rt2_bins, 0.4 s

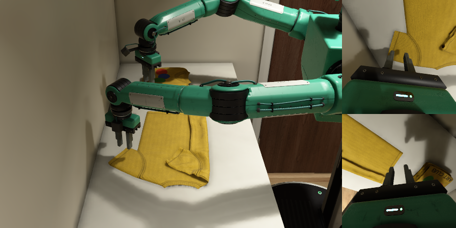R 745 -40 162, 0 0 -100, 72 -69 0, 28. L 784 253 65, 0 0 -100, -95 32 0, 28. Base. Camera 492 1264 862, 11 -83 -54, -99 -12 -1

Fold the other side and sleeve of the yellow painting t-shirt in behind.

0 131 131 98 129 128 181 190 135 129 123 127 129 116 191 128 128 128
